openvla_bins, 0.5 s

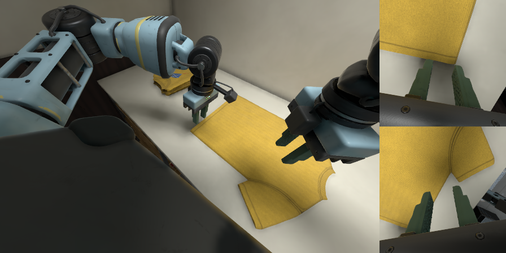R 206 51 270, 0 60 80, -9 80 -60, 30. L 35 -33 457, 0 61 80, -71 56 -43, 30. Base. Head 38 53. Camera 422, 0 -60 -80

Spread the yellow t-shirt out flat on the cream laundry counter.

125 159 139 128 170 185 70 128 132 133 128 128 128 69 128 128 128 128 128
